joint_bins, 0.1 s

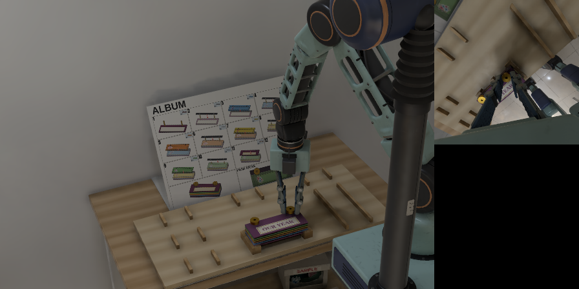R joints -29 33 -16 123 18 27 -150, 413 107 93, -1 0 -100, -51 -86 1, 22. Torso joints 410. Base. Camera -927 765 1214, 80 -28 -53, -36 -93 -5

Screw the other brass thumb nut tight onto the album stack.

121 129 119 128 139 130 151 30 128 128 128 128
